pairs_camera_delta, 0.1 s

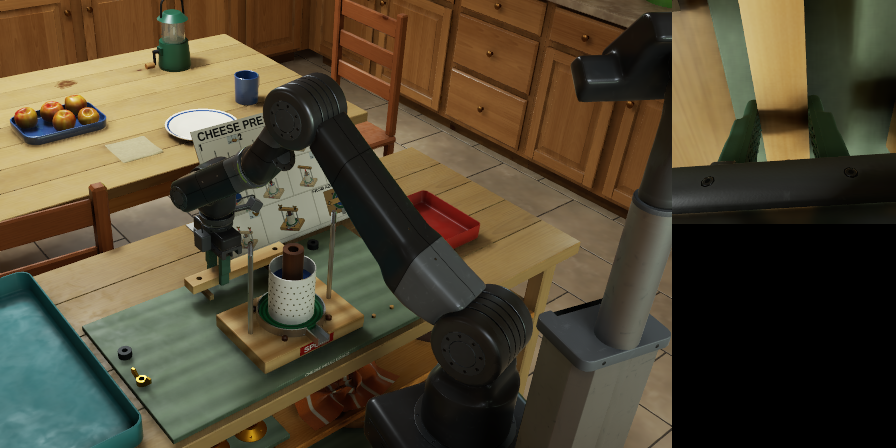R -245 103 1657, -6 84 53, 63 45 -64, 35. Base. Camera 1044, 6 -84 -54

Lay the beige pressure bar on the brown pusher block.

position x=+9 y=-33 z=-31 rotation rx=+0.1 ry=+0.0 rz=-0.2 grip=-35 | base forward=+0 left=+0 turn_left=+0.0
